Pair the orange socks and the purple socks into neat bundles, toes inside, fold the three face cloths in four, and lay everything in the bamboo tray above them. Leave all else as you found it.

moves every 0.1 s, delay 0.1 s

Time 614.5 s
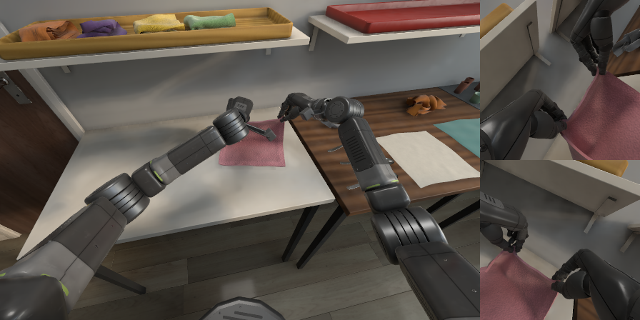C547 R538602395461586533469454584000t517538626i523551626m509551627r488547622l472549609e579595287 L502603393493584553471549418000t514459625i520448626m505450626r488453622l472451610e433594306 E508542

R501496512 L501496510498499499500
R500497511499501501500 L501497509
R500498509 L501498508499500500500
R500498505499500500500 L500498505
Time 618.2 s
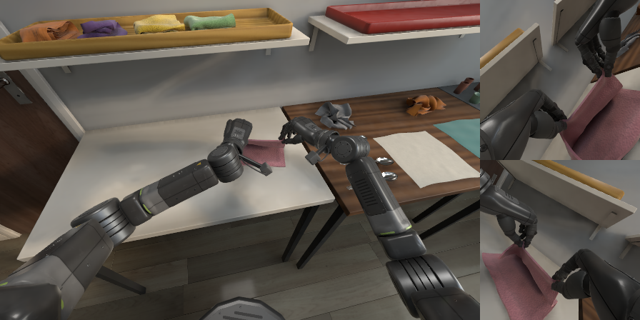C547 R537613375462580545460441571000t517538626i523551626m509551627r488547622l472549609e588613267 L501611376496575566467561428000t514459625i520448626m505450625r488453622l472451610e423606296 E508542

R499505493502499500500 L499505494502501499500
R500502496502499500500 L500502496
hold
hold
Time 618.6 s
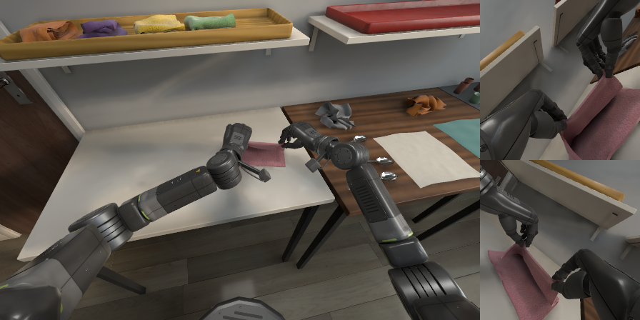C547 R537614374461579547460440569000t517538626i523551626m509551627r488547622l472549609e589614265 L501612374498574567467563429000t514459625i520448626m505450625r488453622l472451610e422607294 E508542

R500499499
hold
L499499499
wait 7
R500501499501499500500 L500502499501501500500
R500503498 L499504499
R500506498502499500500 L499507499501501500500
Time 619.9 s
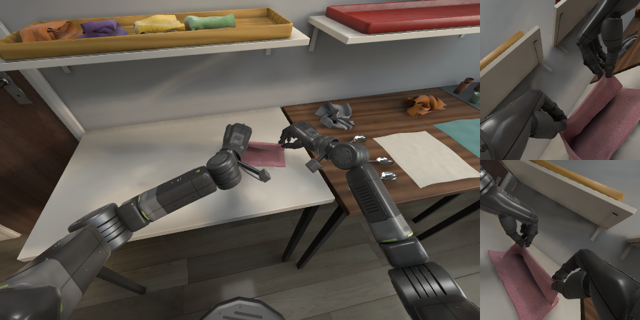C547 R537615374461579547459440568000t517538626i523551626m509551627r488547622l472549609e589614265 L501613374498574567467563430000t514459625i520448626m505450625r488453622l472451610e422608293 E508542

R500505498 L499506499502502500500
R500505499502499500500 L500507499502502499500
R500505499 L501506501502501499500
R501505499501499500500 L504506503503501499500
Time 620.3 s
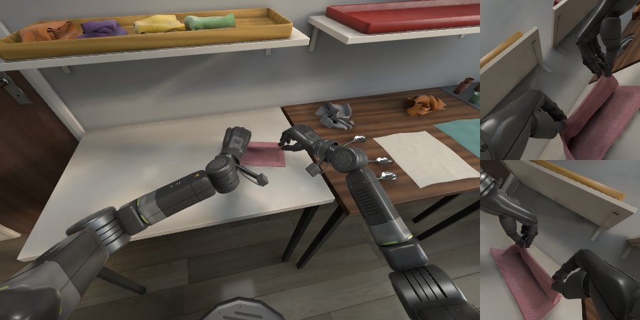C547 R537617374460578548459438567000t517538626i523551626m509551627r488547622l472549609e589615264 L501616374500573569466564432000t514459625i520448626m505450625r488453622l472451610e421609292 E508542

R502505499501499500500 L506506505503501499500
R502504499501498500500 L507506506503501499500
R501504498 L508506506503501498500
R501504499502498500500 L507506506503501498500e506501501
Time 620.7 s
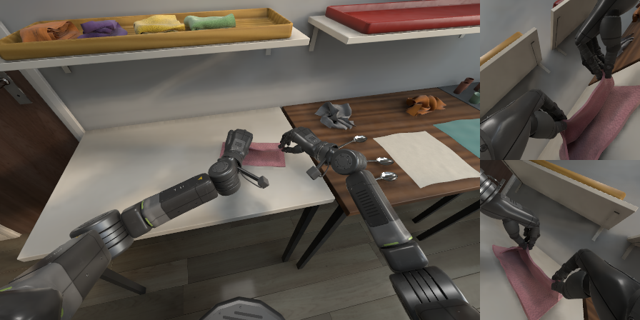C547 R538619373459578548457437565000t517538626i523551626m509551627r488547622l472549609e589615263 L503619377501570571466567435000t514459625i520448626m505450625r488453622l472451610e424611291 E508542

R501504499 L506506506502502498500
R501504499502499500500 L506506506502502498500
R500504498501499500500 L506507505502502498500
R500504498501499500500 L504508503502501498500
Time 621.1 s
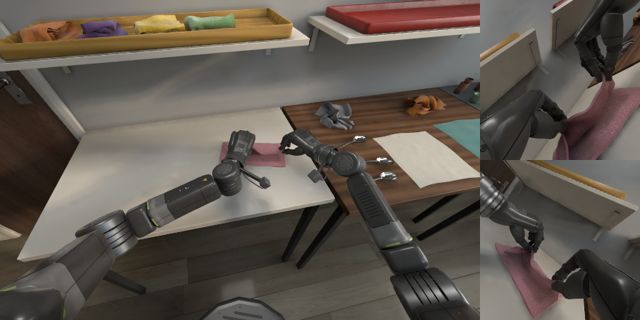C547 R538622373458577549456436563000t517538626i523551626m509551627r488547622l472549609e589616262 L506622379505568573466570437000t514459625i520448626m505450625r488453622l472451610e426611291 E508542

R500504498501499499500 L501508501502501498500
R500504498 L500507499502501498500
R499504497 L499507498
R499503497 L498506498501501499500
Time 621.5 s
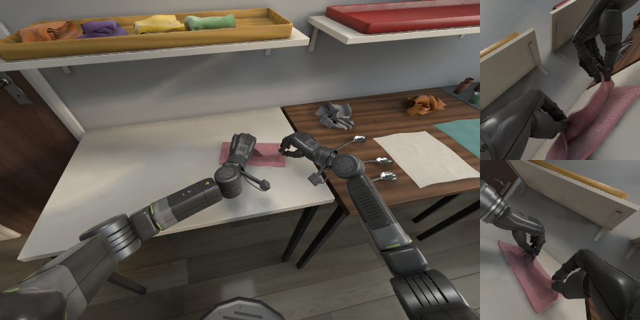C547 R538624373458577549455436562000t517538626i523551626m509551627r488547622l472549609e589616262 L507625380508566575467572439000t514459625i520448626m505450625r488453622l472451610e426613289 E508542

R499503497 L498506498
hold
R499500498
hold
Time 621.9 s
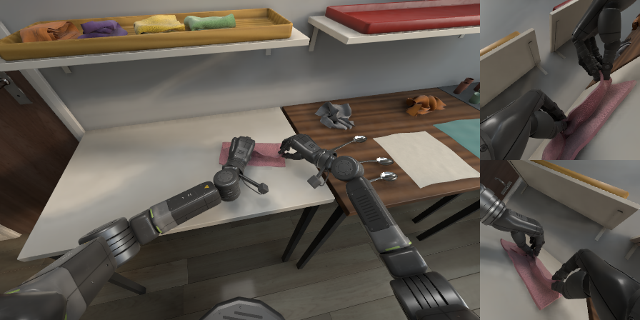C547 R538625372458577549455436562000t517538626i523551626m509551627r488547622l472549609e589617261 L507627380509566575467573440000t514459625i520448626m505450625r488453622l472451610e426614288 E508542

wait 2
R500499499 L498499497500501499500
R499500498 L497499495499501499500
R499501497 L495500494498501499500
R499501496500501500500 L495499493498501499500
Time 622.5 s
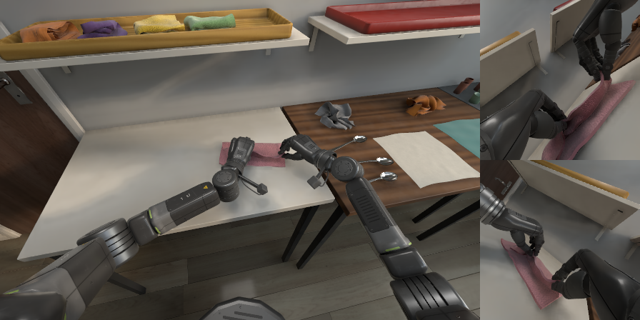C547 R538625372458577549455436562000t517538626i523551626m509551627r488547622l472549609e589617261 L506627379510566574467573440000t514459625i520448626m505450625r488453622l472451610e424614288 E508542

R499501496 L494500492498501499500
R498501496e503501497 L494500491498501499500
R498501495 L493500492498500499500
R499501495500501500500 L494499492498500499500
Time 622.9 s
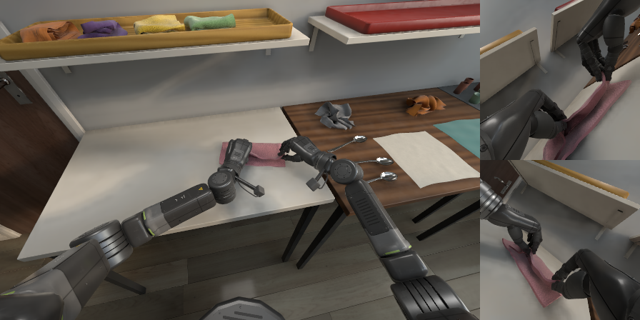C547 R538626371459577549456436563000t517538626i523551626m509551627r488547622l472549609e590618259 L504627376512568572467571438000t514459625i520448626m505450625r488453622l472451610e421614286 E508542

R499501495 L495499491
R499501496 L495499491499500499500
R498501496500501500500 L495499491499499499500
R498501496 L496499492499498499500
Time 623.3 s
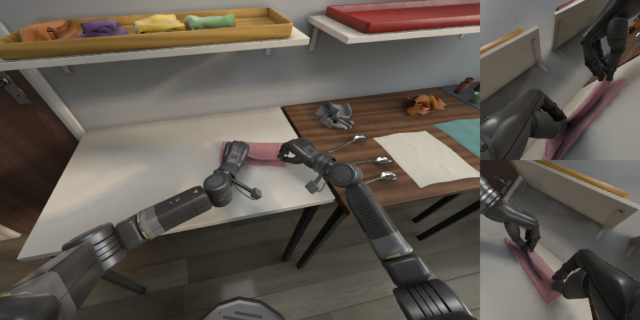C547 R537627369459577550457436563000t517538626i523551626m509551627r488547622l472549609e590618258 L502628373512569571468570436000t514459625i520448626m505450625r488453622l472451610e418614285 E508542

R498500496 L496500492e496499498
R499500496 L497499494499499500500
L498498496
hold
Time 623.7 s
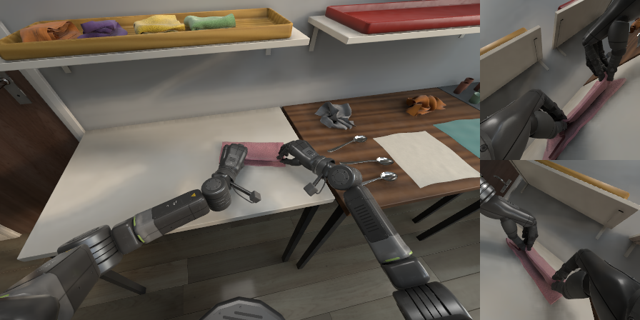C547 R537628368460577550457436564000t517538626i523551626m509551627r488547622l472549609e590619257 L501628370511570570470570435000t514459625i520448626m505450625r488453622l472451610e417614284 E508542

hold
hold
R499498500501501500500 L498499500500499500500
R497499500 L497500500
R496499500 L496500500499499500500
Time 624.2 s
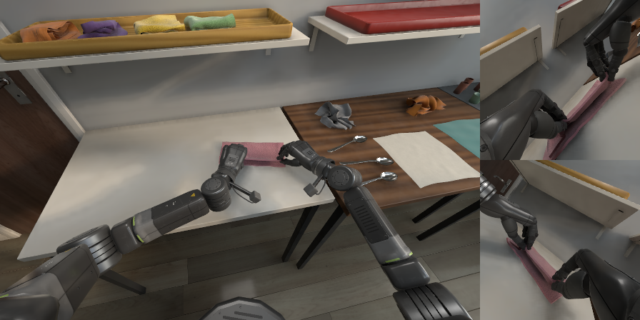C547 R536628368460576551458436564000t517538626i523551626m509551627r488547622l472549609e589619257 L500628370511571570470569434000t514459625i520448626m505450625r488453622l472451610e417614284 E508542

R495499501 L495500500498499500500
R495499502 L494500501
R494499502 L494500501498499500500
R494499501 L494500500
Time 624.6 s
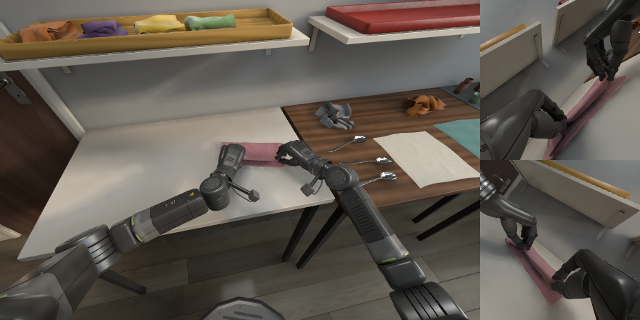C547 R535628369460576551458436564000t517538626i523551626m509551627r488547622l472549609e588620258 L498628371510572569471568433000t514459625i520448626m505450625r488453622l472451610e416613284 E508542

R495499500 L495499500499499501500
R496500500 L495500500499499501500
R497500501 L496500500
R498499500 L497500500499499500500
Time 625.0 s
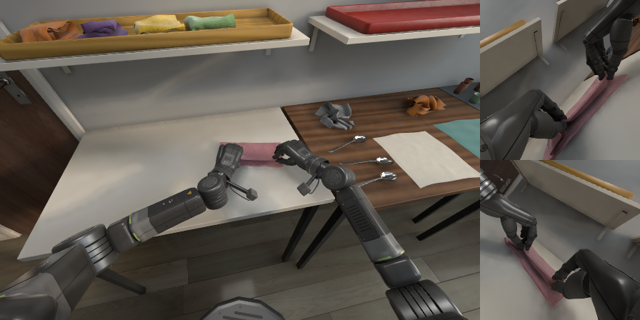C547 R533628369460576551458436564000t517538626i523551626m509551627r488547622l472549609e587620258 L497629371509574567471566431000t514459625i520448626m505450625r488453622l472451610e415613284 E508542

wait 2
R500499499
hold
R501499499 L501499499
R502499499 L503499498
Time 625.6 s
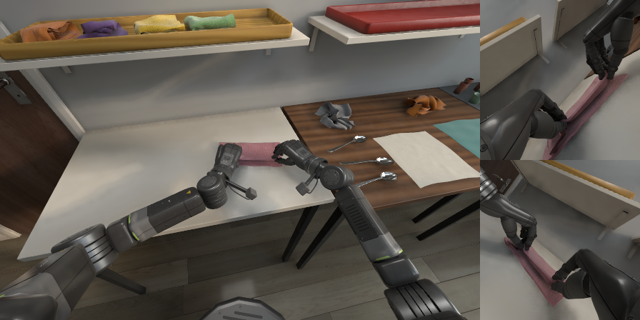C547 R532628370460576551458435564000t517538626i523551626m509551627r488547622l472549609e587620258 L496629371508574567472566430000t514459625i520448626m505450625r488453622l472451610e415613284 E508542

R504499498 L504499498500500499500
R505499497 L505499497499499499500
R506499496 L506498497
R506499496 L507498497500498499500
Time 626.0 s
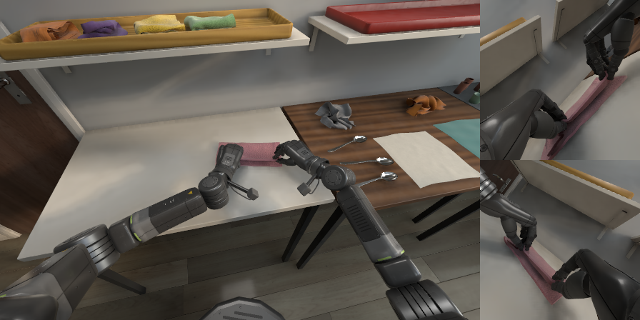C547 R534628369460576551458436564000t517538626i523551626m509551627r488547622l472549609e588620257 L498629370508575566473566429000t514459625i520448626m505450625r488453622l472451610e417614284 E508542

R506499496 L506498498
R506498497 L506499498500499499500
R505498497 L505499499500499499500
R504498497 L504499499
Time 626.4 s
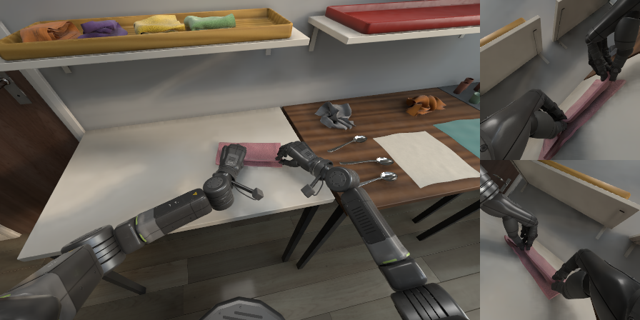C547 R536628368460576551458436564000t517538626i523551626m509551627r488547622l472549609e590620256 L500629370508574566475566429000t514459625i520448626m505450625r488453622l472451610e420615284 E508542

R503499497 L502499499500499500500
hold
L501499499
hold
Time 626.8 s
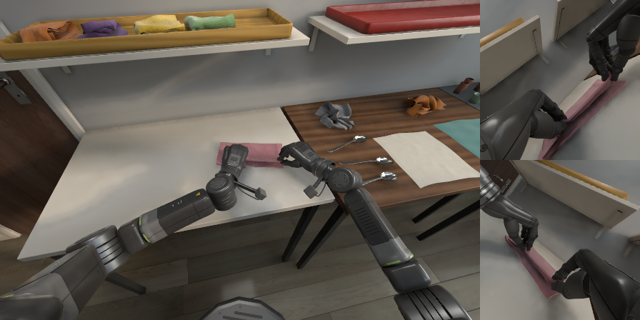C547 R537628367460576551458435564000t517538626i523551626m509551627r488547622l472549609e590620256 L501629370507575566476566429000t514459625i520448626m505450625r488453622l472451610e421615284 E508542

L500499499
Lt505468485
L499498501t503477490i500513495m499503497r500496501l499496500
R499499499 L499497503t502496497i500499499m499493499r500488501l499491500
L499497505t501510499i500489499m499487500r500484500l500485500
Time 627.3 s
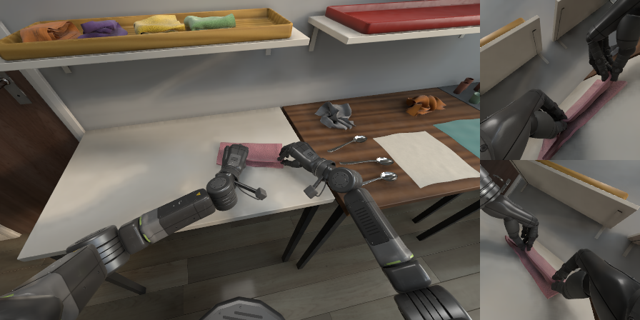C547 R537628367460576551458436564000t517538626i523551626m509551627r488547622l472549609e590620256 L501629370507574566476566429000t515459625i522447626m504447625r487449622l472447609e421615285 E508542

R498499499 L499497505t500512499i499487500m500488500l500489500
R498499499 L499497504499500500500t501513500i499488499m500491501r500492499
R498499499 L499497504t500506501i500495500m500497501l501496500
R498499498 L498498505t500501500i500500499
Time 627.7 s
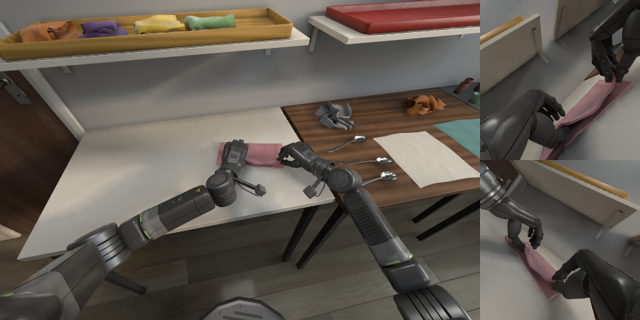C547 R537628367460576551458436564000t517538626i523551626m509551627r488547622l472549609e590620256 L501628372507575566476565428023t515472624i521434625m504435626r487435621l472436610e421614286 E508542

R497500498 L497499505t500499500i500502500m500501500
R496500499 L495499505
R496499499 L494499505e496496503
R497499499 L493499504e495496502
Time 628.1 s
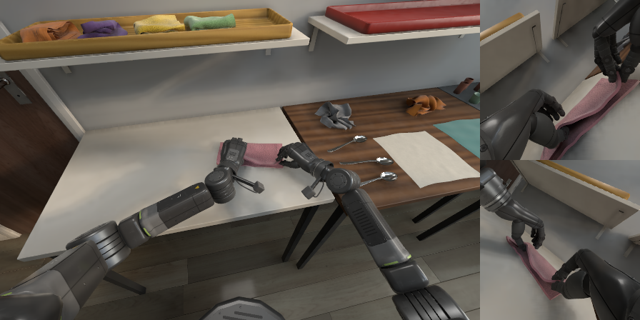C547 R535629367460576551458436564000t517538626i523551626m509551627r488547622l472549609e589620256 L499628375507575566476565428021t515471624i521436625m504436626r487435621l473434610e420613287 E508542

L492499503e494497501
L492500501e494498499
R499499499 L492499500e494498499
L492499499e493498498
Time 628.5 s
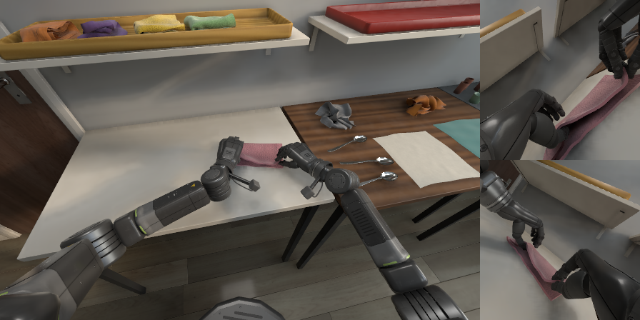C547 R535629367460576551458435564000t517538626i523551626m509551627r488547622l472549609e589620256 L496628376507575566476565428020t515471624i521436625m504436626r487435621l473434610e418612287 E508542

R499499499 L491499500
L490499500
L490499500
L491499499
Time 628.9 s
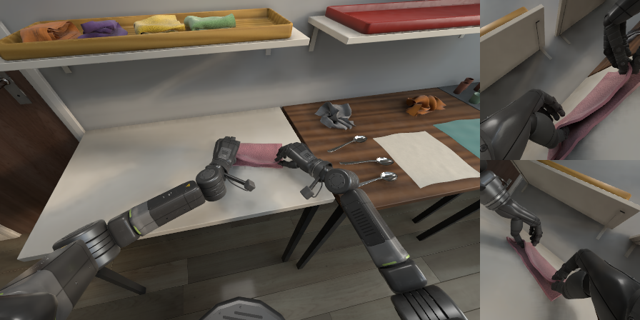C547 R535629367460576551458436564000t517538626i523551626m509551627r488547622l472549609e589620256 L493628376508575566476565428020t515471624i521436625m504436626r487435621l473434610e415612286 E508542

L491499499
L491498499
L492498499
L492499499
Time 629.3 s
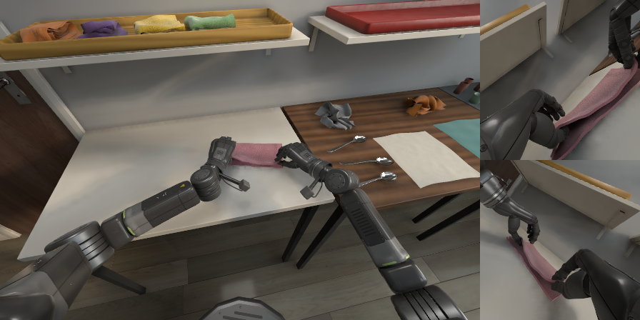C547 R535629367460576551458436564000t517538626i523551626m509551627r488547622l472549609e589620256 L489628376507575566476565428020t515471624i521436625m504436626r487435621l473434610e412611285 E508542

L492499498
L492499498
L493498498
L493499498
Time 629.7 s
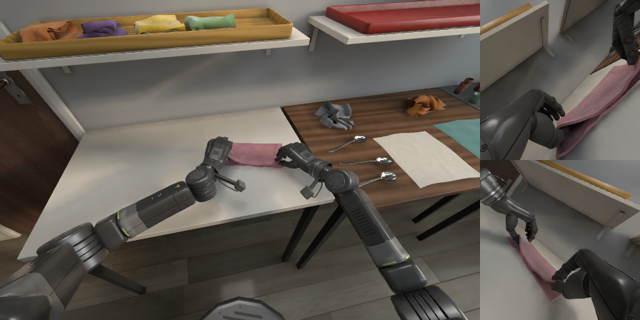C547 R535629367460576551458436564000t517538626i523551626m509551627r488547622l472549609e589620256 L486628376508575566476565428020t515471624i521436625m504436626r487435621l473434610e410610284 E508542

L493499498
L494499498
L495498498
L495498498
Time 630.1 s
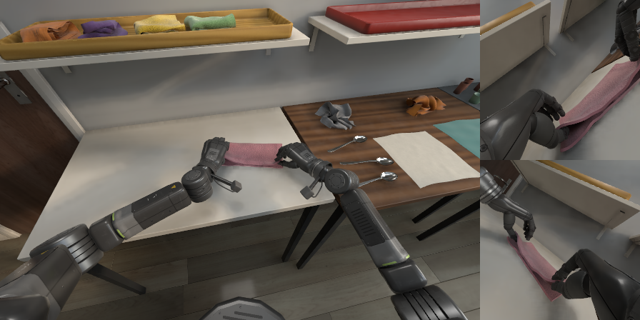C547 R535629367460576551458436564000t517538626i523551626m509551627r488547622l472549609e589620256 L484628375507575566476565428020t515471624i521436625m504436626r487435621l473434610e408610282 E508542

L495498498
hold
hold
hold
